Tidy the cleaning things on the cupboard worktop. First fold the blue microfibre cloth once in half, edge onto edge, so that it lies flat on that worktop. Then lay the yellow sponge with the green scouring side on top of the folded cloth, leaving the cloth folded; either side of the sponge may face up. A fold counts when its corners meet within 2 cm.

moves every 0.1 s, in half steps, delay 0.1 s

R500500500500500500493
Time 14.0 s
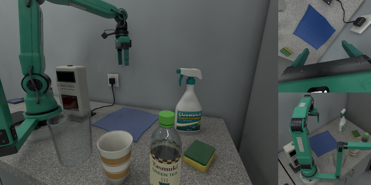C514 R478507426500600500462500593110

R495512499500496500500
R486534497500490500475
R474568495500480500500
R460606492500468500481
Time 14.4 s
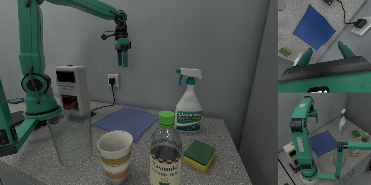C514 R477510426500600500459500591085

R447634490500460500500
R439650488500454500476
R438656486500452500500
R438658486500452500484
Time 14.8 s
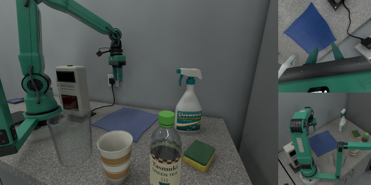C514 R469532424500600500440500580042

R439658488500454500500
R439656488500456500500
R449636489500462500500
R460608492500470500500
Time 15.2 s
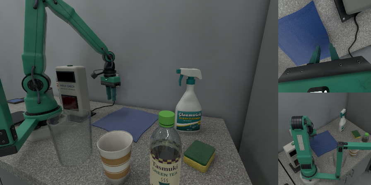C514 R459558422500600500422500562029

R475570494500480500500
hold
hold
hold
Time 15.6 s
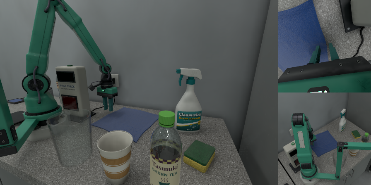C514 R455569421500600500415500553029

hold
R500500500
R497512502
R490530503
R488542503
R489542502
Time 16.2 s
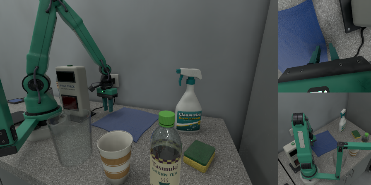C514 R454571421500600500415500553029

R497534499
R502524499500502500491
R507514496
R509512495500500500482
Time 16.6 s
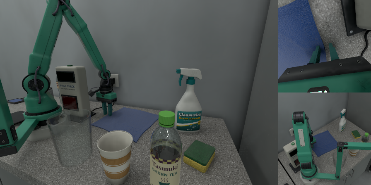C514 R453576421500600500415500553029

R507510493500500500500
R506508491500500500494
R506508491500500500494
R507508493
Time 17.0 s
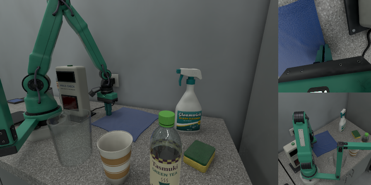C514 R455576421500600500415500553004

R506508494
hold
hold
hold
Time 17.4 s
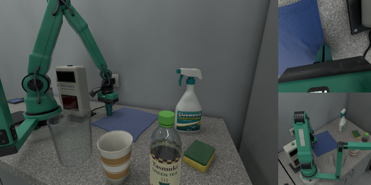C514 R456576420500600500415500553004

R501488497
R504468495
R516454488
R531450481
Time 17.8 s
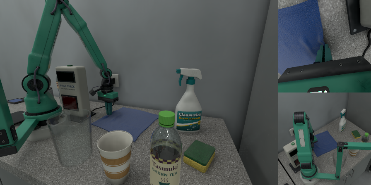C514 R456574420500600500415500553004

R546460472
R559474462
R572486454
R583494447
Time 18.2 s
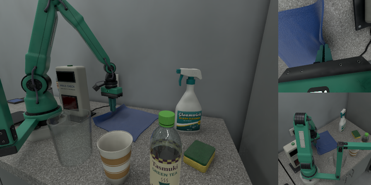C514 R462568416500600500415500553004

R589496443
R593496441
R593496441
R593498441
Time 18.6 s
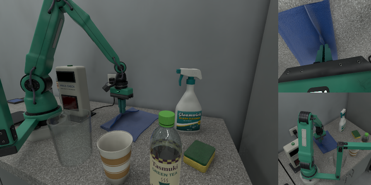C514 R478567406500600500415500553004

R593498441
R595500440
R593502441
R591506442
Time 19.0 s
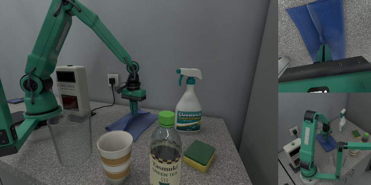C514 R494566396500600500415500553004

R586512445
R576518451
R555528464
R535536476
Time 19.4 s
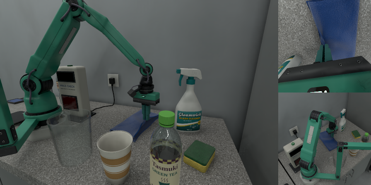C514 R507569388500600500415500553004

R519530489
hold
hold
R500502500
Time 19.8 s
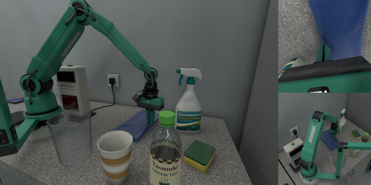C514 R511573386500600500415500553004

hold
hold
R500500500500500500526
hold
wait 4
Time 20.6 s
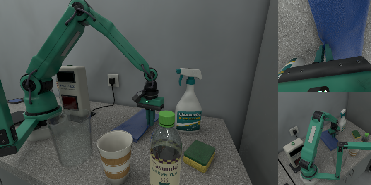C514 R511573386500600500415500553008

hold
hold
R502490499500500500512
R505470497
R514448484500502500505
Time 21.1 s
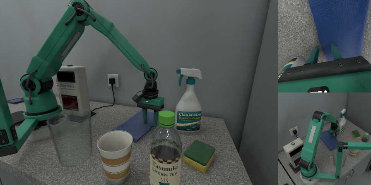C514 R511573386500600500415500553042

R526432466500506500500
R542432439500510500509
R562440413500514500500
R574460391500516500510
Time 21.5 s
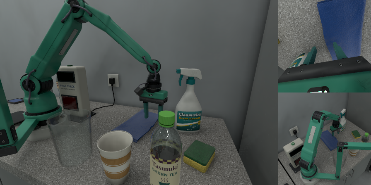C514 R514563381500600500417500555056

R583478379500518500500
R586492372500518500512
R586498372500520500500
R586504375500520500507
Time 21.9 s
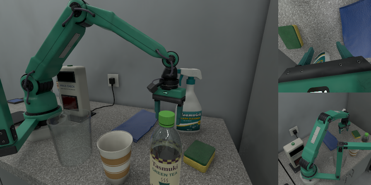C514 R527558363500600500422500563078

R580512381500518500500
R572518395499516498500
R557522416499512498500
R540518443499510498500
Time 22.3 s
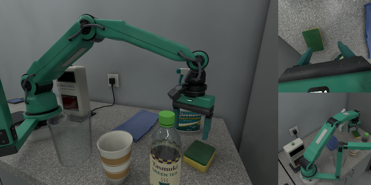C514 R540560343499600500429499571085

R522512468
hold
hold
hold
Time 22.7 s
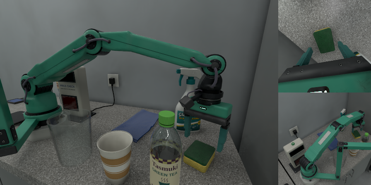C514 R546562336500600500432500574085

hold
R497512499500496500500
R493526500500494500495
R490548499500492500500
R490566499500494500492
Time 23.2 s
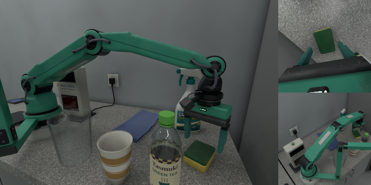C514 R545563336500600500432500573085

R493566500500496500500
R495554499
R497532499
hold
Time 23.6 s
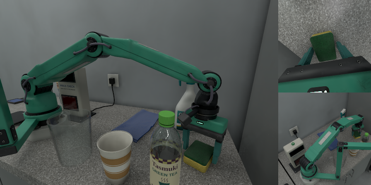C514 R544573336500600500429500571077

hold
R500500500500500500472
hold
hold
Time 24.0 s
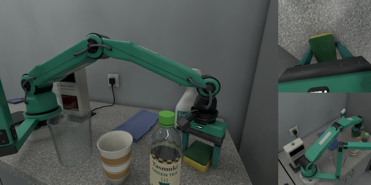C514 R544575336500600500429500571077

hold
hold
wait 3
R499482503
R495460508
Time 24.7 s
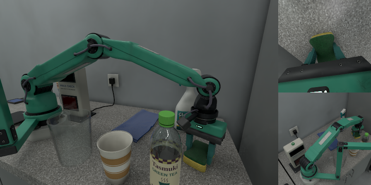C514 R544575336500600500429500571050

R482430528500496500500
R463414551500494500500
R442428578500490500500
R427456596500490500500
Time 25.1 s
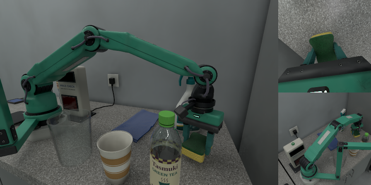C514 R541566339500600500428500570057

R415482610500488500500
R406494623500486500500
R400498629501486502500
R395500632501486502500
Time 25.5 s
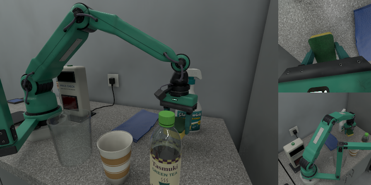C514 R529561356501600500424501565064

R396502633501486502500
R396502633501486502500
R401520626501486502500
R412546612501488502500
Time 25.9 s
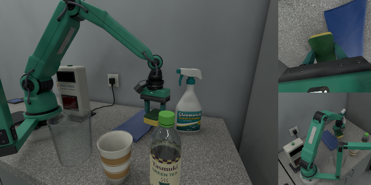C514 R512561378500600500419500558051

R433564586501490502500
R460568553
R481552526
R492530510500498500500
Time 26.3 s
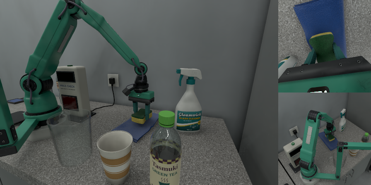C514 R501568392500600500416500554050

hold
hold
hold
R500502500500500500529
hold
